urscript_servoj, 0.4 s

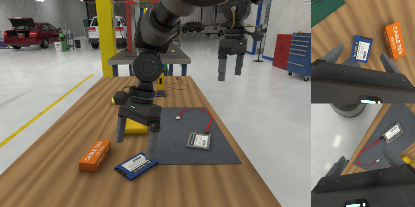R joints 119 -20 -126 77 -49 36 -168, 505 97 198, 0 0 -100, 0 100 0, 110. L joints 100 42 -131 79 -67 2 38, 559 496 64, -1 26 -97, 100 1 0, 110. Torso joints 737. Camera 169 800 362, 67 -66 -34, -71 -71 -1
servoj([2.0802, -0.3505, -2.1999, 1.3429, -0.8556, 0.6347, -2.9393]) # right
rq_move(0) # right
servoj([1.7469, 0.7264, -2.2846, 1.3704, -1.1724, 0.0360, 0.6561]) # left
rq_move(0) # left
set_torso([0.737])

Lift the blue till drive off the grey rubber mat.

servoj([2.0565, -0.3132, -2.1809, 1.3441, -0.8485, 0.6454, -2.9147]) # right
rq_move(93) # right
servoj([1.7004, 0.7284, -2.2431, 1.3447, -1.1793, 0.0170, 0.6381]) # left
rq_move(56) # left
set_torso([0.738])
